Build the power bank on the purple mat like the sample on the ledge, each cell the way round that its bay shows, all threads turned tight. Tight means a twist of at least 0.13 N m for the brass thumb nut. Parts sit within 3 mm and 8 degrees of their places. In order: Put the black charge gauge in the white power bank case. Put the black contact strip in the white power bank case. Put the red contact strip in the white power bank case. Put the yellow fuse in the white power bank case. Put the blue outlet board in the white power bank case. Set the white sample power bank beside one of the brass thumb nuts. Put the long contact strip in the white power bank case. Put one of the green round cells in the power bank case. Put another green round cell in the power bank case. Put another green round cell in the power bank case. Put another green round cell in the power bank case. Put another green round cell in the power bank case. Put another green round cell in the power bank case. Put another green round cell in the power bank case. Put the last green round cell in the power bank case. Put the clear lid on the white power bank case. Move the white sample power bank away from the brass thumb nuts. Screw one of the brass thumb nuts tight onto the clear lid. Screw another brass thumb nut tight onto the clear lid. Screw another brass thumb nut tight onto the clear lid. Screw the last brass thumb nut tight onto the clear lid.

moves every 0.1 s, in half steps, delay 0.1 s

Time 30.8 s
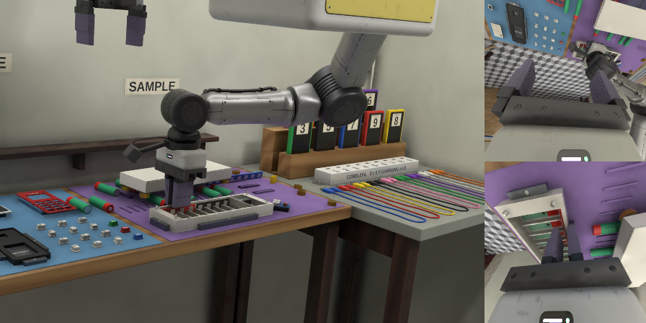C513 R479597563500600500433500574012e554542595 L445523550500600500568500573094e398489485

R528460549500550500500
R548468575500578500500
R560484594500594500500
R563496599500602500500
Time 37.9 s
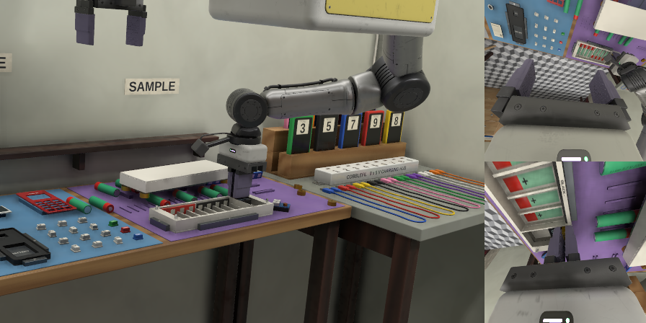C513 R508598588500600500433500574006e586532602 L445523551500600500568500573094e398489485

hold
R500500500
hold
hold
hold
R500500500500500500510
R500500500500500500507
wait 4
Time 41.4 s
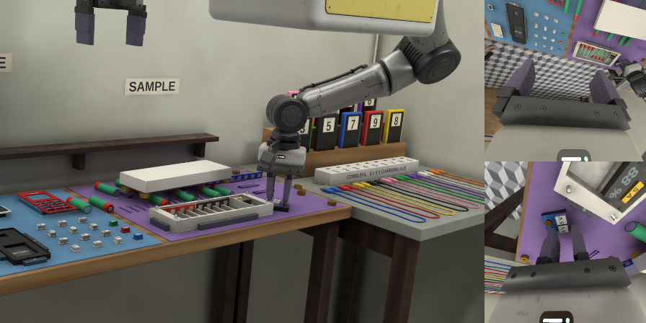C513 R529600597500600500401500517023e601517608 L445523551500600500568500573094e398489485

R500500500500500500477
hold
hold
hold
hold
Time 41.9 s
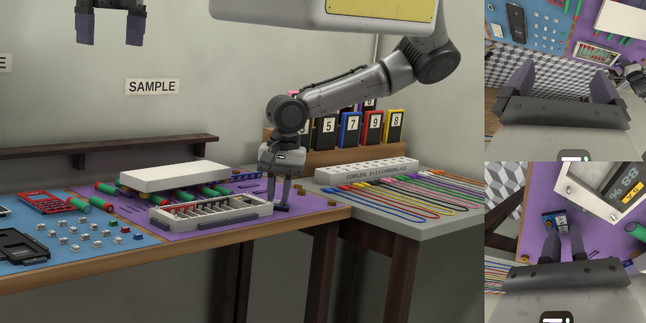C513 R529600597500600500401500517015e601517608 L445523551500600500568500573094e398489485

hold
hold
hold
R500486500
R499470498500506500500
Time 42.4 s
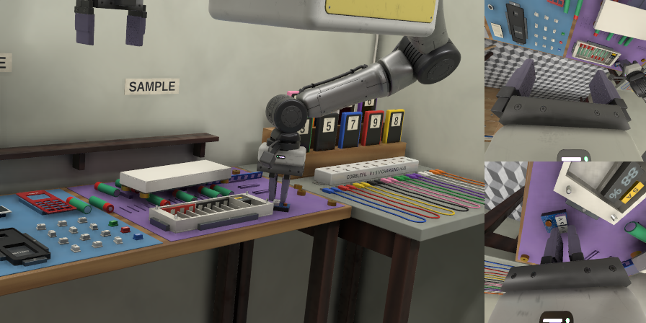C513 R529600596501600500401500517013e601517608 L445523551500600500568500573094e398489485

R496456495500530500500
R493452488500558500500
R489466481500580500500
R487484480500594500500
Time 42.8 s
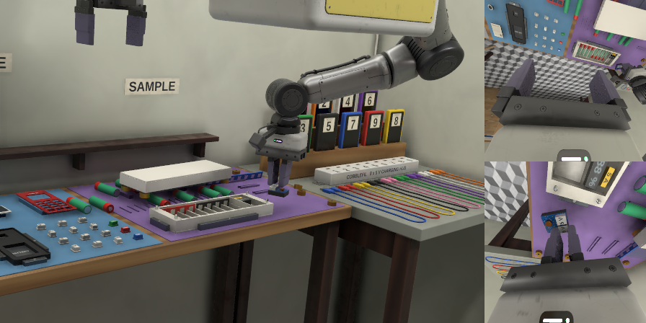C513 R528590595500600500411500545013e603515609 L445523551500600500568500573094e398489485

R484496479500600500500
R484498479500600500500
R484500479501600502500
R487500480501598502500
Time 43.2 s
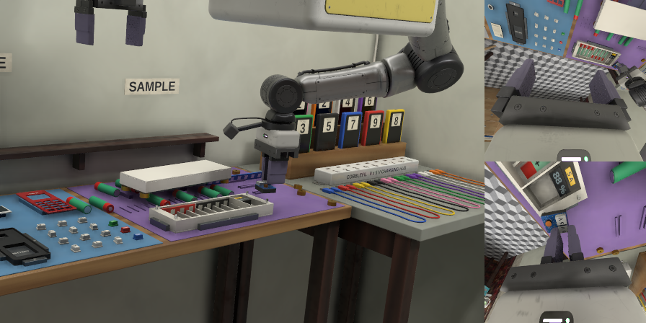C513 R525589590500600500465500593013e602521604 L445523551500600500568500573094e398489485

R487500480500598500500
R487500480500600500500
R485502480500600500500
R486502478500600500500
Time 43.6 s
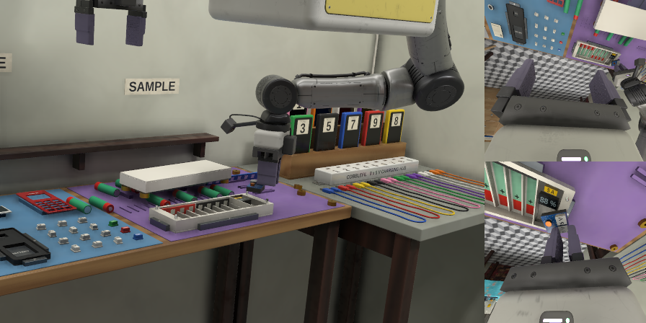C513 R522589586500600500537500593013e602530597 L445523551500600500568500573094e398489485

R486500478500598500500
R485500480500598500500
R485500480500600500500
R486500478500600500500
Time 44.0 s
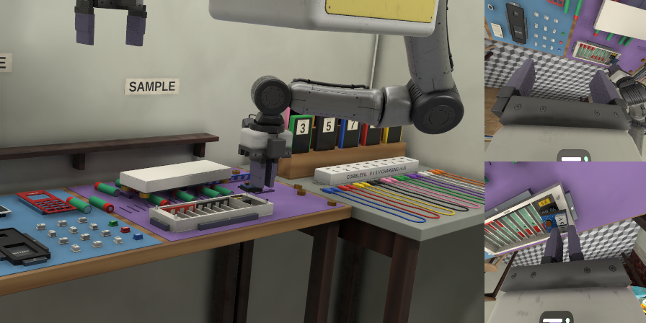C513 R518589582500600500590500544013e600540585 L445523551500600500568500573094e398489485

R486500478501600502500
R487500480501600502500
R485502480500598500500
R485502480500594500500e472536421
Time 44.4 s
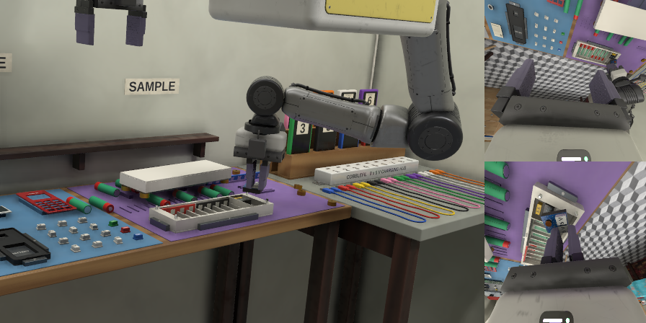C513 R516589577499600500596501471013e597550569 L445523551500600500568500573094e398489485

R488504483500578500500
R493508488500558500500
R498516494500532500500
R499518498
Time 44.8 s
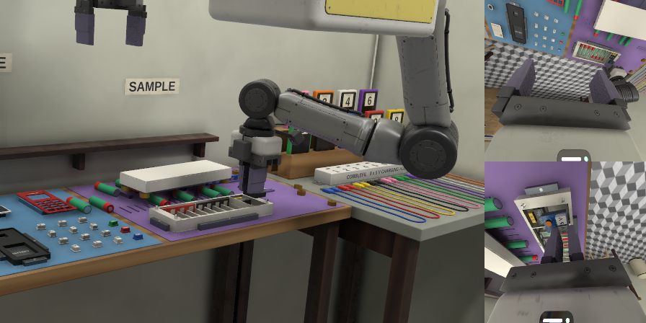C513 R513591574499600499568500427013e592556553 L445523550500600500568500573094e398489485

R499518503
R500518500
R499518498
R499514498
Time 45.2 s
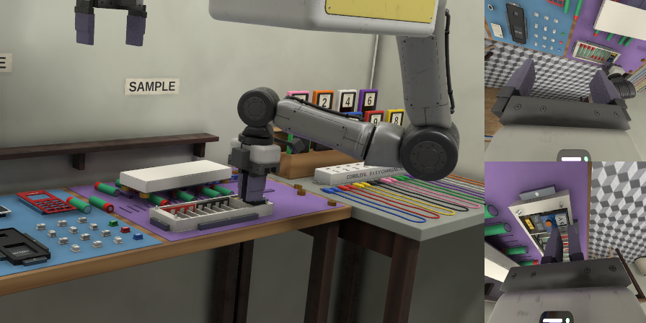C513 R513595574499600500567500426013e592556551 L445523551500600500568500573094e398489485

R500508500
hold
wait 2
R500502500
R500504500501500497500
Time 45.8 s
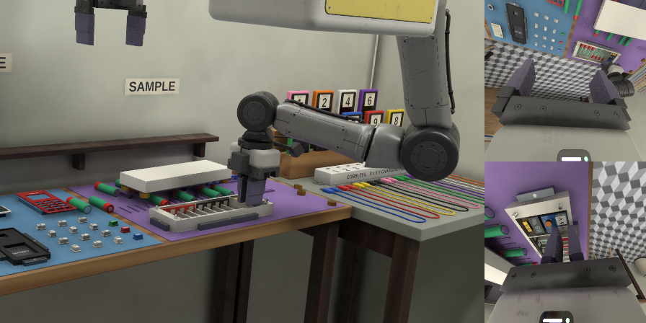C513 R513596574499600500567500426013e592556551 L445523551500600500568500573094e398489485

R500506500
R498506501
hold
R500502500
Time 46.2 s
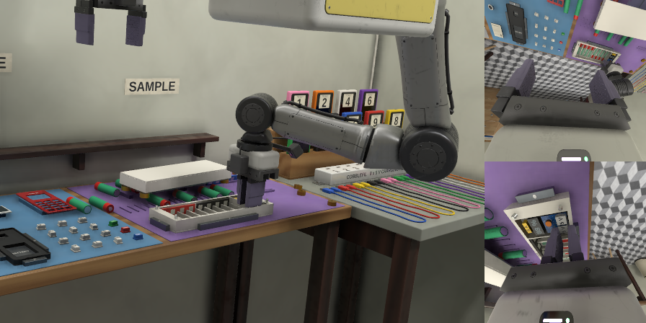C513 R513597574500600500567500426013e591557551 L445523551500600500568500573094e398489485

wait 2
R500502500500502500510
R500502500500502500507
R500502500500500500500
hold
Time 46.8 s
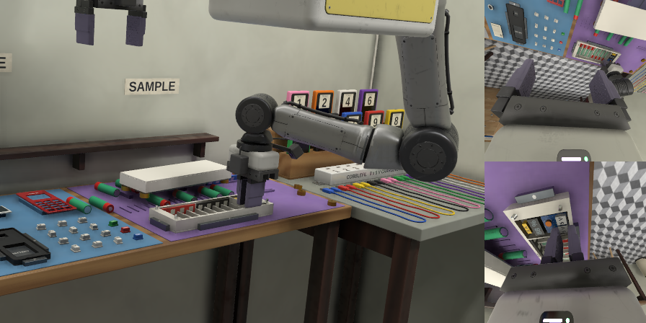C513 R513598574500600500567500425013e591557551 L445523551500600500568500573094e398489485

hold
hold
R499494503
R499480503
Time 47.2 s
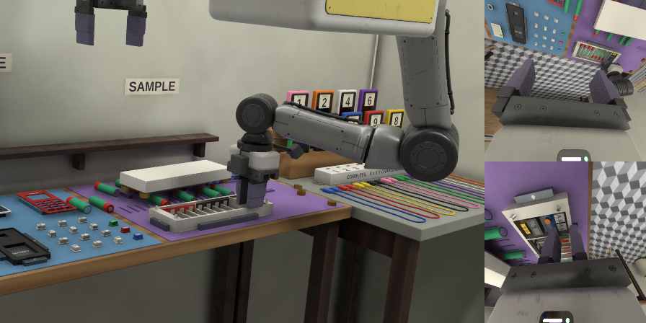C513 R513598573500600500567500426019e591557551 L445523550500600500568500573094e398489485

R489458509500500500540e488500518
R470438522500498500540
R445440544500496500540
R420456561500496500540
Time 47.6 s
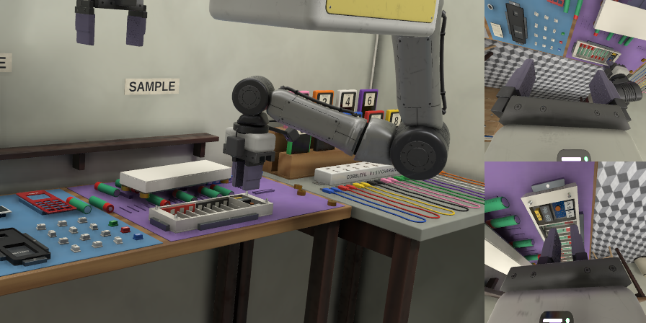C513 R509587577500600500568500426022e588557554 L445523551500600500568500573094e398489485

R406476571500494500540
R404490574500494500540e400492561
R411496571500494500540e411484556
R422498562501494502540e421482545
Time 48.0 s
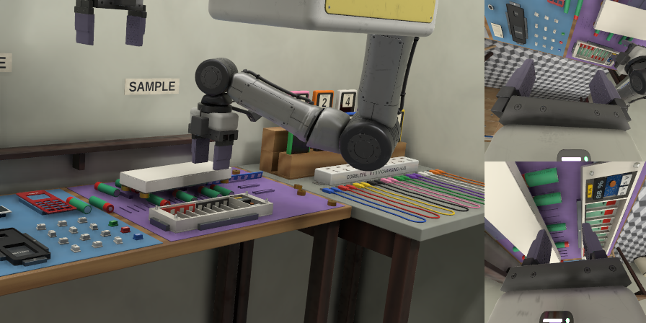C513 R489583592500600500571500429058e567557566 L445523550500600500568500573094e398489485

R436500547e436484534
R450502537501496502500
R465500526
R480500515
